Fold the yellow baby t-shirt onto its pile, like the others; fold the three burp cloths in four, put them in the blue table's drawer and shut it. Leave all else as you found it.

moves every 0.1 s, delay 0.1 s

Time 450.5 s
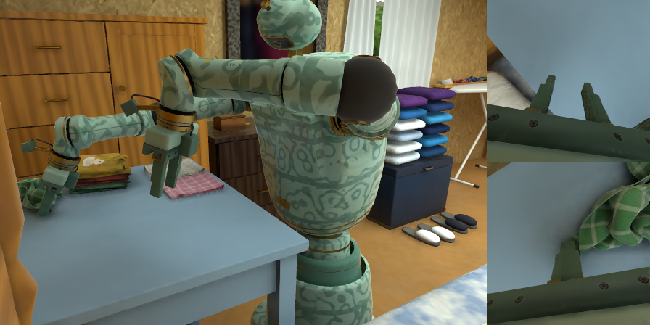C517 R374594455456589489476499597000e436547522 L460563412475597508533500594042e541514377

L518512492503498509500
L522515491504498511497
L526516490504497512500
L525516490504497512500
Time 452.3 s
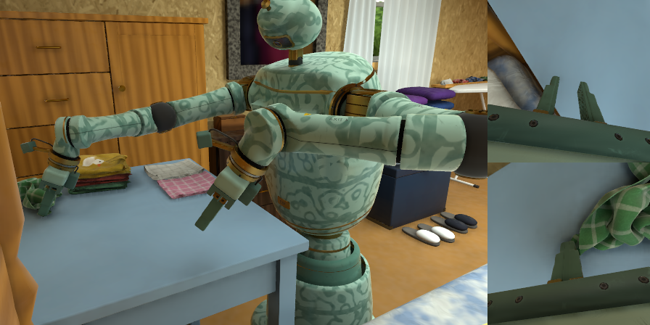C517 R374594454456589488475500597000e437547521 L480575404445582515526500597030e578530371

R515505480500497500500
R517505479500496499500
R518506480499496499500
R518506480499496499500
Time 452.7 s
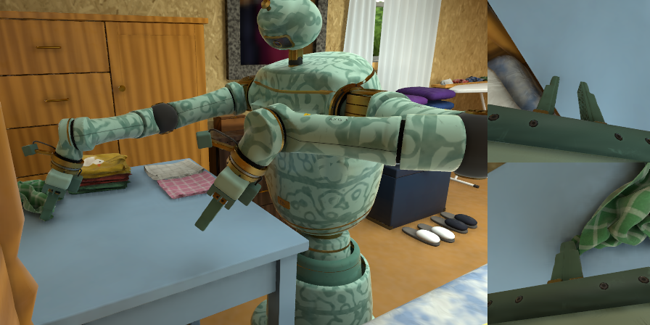C517 R380594446457589487471500596000e439548516 L480575404445582515526500597030e578530371

R518507480500497499500
R518507480500497499500
R520507480500496498500
R521508482500494498500
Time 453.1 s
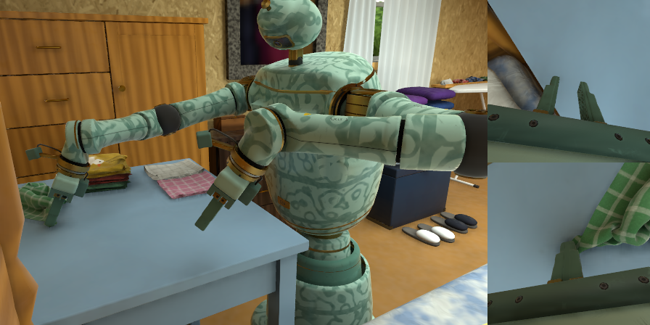C517 R387594439457589485466500594000e442548511 L480575404445582515526500597030e578530371

R522508482500493497500
R523508483501493497500
R523508483501493497500
R524508484501493497500
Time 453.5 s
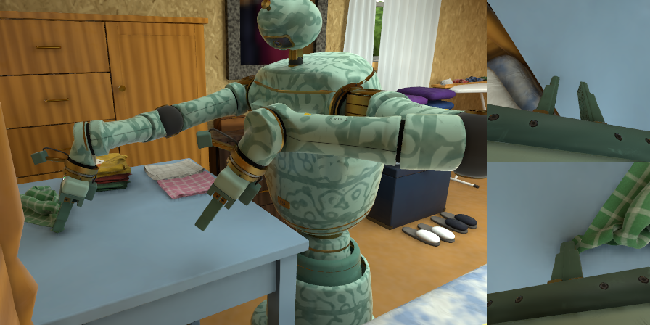C517 R395594432460590482458499591000e444548508 L480575404445582515526500597030e578530371

R525508485501493496500
R525509487501493496500
R525509487501493496500
R526509488501493496500
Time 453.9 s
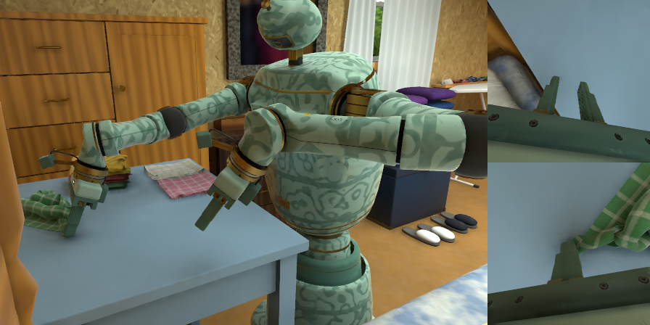C517 R403594427464591480450499587000e446549506 L480575404445582515526500597030e578530371

R526509489501493497500
R527509491501493497500
R528509492501493496500
R528509493502493496500
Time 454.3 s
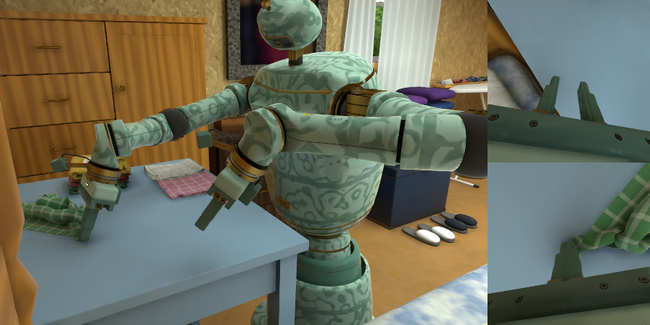C517 R414594422469592477441500581000e448550504 L480575404445582515526500597030e578530370

R528509494502493496500
R529509495502493497500
R528509496501494497500
R528509496501496497500
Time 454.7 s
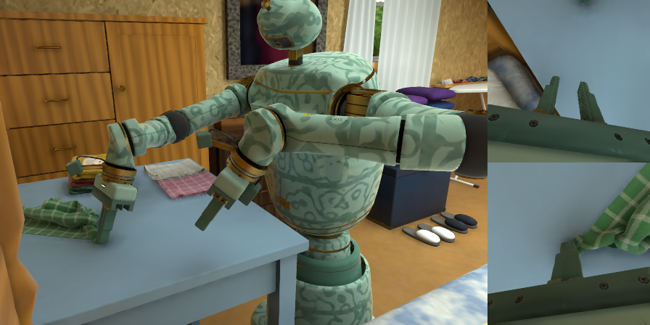C517 R425594420473593477434499575000e449552503 L480575404445582515526500597030e578530371

R528509497502497496500
R526509497502497497500
R524509498502497497500
R519508499
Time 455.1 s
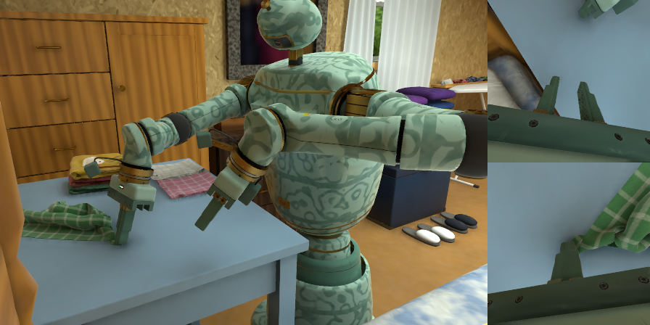C517 R435594418476594477430500572000e450553502 L480575404445582515526500597030e578530371

R514508499501499498500
R509508500
hold
hold
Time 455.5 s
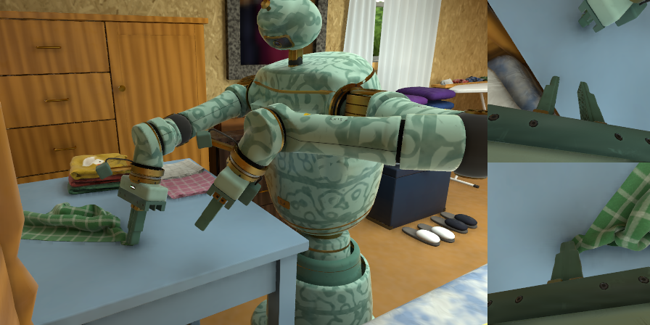C517 R439594418477595477429500571000e451553502 L480575404445582515526500597030e578530371

hold
hold
R504501501501500498510 L499500500
R506492502501499498500 L498500500500501499503
R502480504501498498500 L496499500499503498500
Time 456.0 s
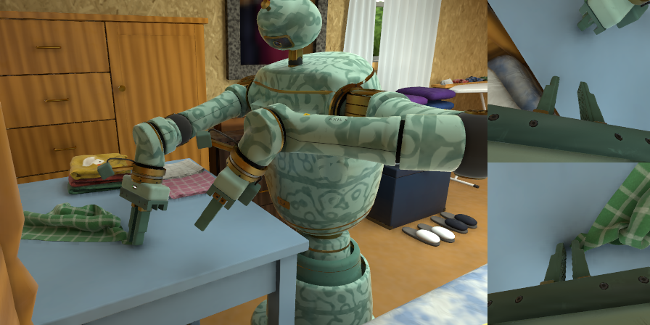C517 R441594418478595478429500571010e451553502 L479575403445582515526500597031e577531370

R499470507500497499505 L494497501499505496500
R494467513500495499500 L491497503498507495500
R489469518500493500505 L489497504498508495500
R485475522501493500500 L487498505497509495500
